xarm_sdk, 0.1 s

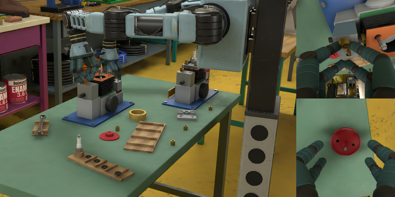R 583 -312 61, 0 0 -100, 89 -46 0, 75, tips 18 -46 131, 19 46 131, -19 46 131, -19 -46 131. L 528 57 159, -27 11 -96, -39 -92 0, 11, tips 19 13 130, 19 -14 131, -19 -7 128, -19 5 128. Base. Camera -150 1585 648, 26 -91 -32, -96 -29 3
right.set_servo_cartesian([583.3, -312.1, 61.3, -179.9, 0.1, 62.5])
right.set_gripper_position(571)
right.move_thumb(18.3, -45.7, 130.7)
right.move_index(18.6, 45.6, 131.0)
right.move_middle(-18.6, 45.6, 131.1)
right.move_ring(-18.6, -46.2, 131.3)
left.set_servo_cartesian([528.1, 56.9, 158.9, -180.0, 17.3, -22.8])
left.set_gripper_position(84)
left.move_thumb(19.2, 13.4, 130.0)
left.move_index(18.6, -13.9, 130.6)
left.move_middle(-18.6, -6.6, 127.9)
left.move_ring(-18.6, 5.4, 128.0)
base.move(0.0, 0.0, 0.0)

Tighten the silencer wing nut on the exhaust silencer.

right.set_servo_cartesian([583.5, -312.2, 61.1, -179.9, 0.1, 62.5])
right.set_gripper_position(575)
right.move_thumb(18.3, -45.6, 130.6)
right.move_index(18.6, 45.9, 131.0)
right.move_middle(-18.6, 46.0, 131.1)
right.move_ring(-18.6, -46.5, 131.3)
left.set_servo_cartesian([528.3, 56.3, 173.3, -180.0, 17.1, -22.1])
left.set_gripper_position(110)
left.move_thumb(19.3, 16.4, 130.0)
left.move_index(18.6, -16.9, 130.1)
left.move_middle(-18.6, -9.7, 127.9)
left.move_ring(-18.6, 8.4, 128.0)
base.move(0.0, -0.1, 0.0)
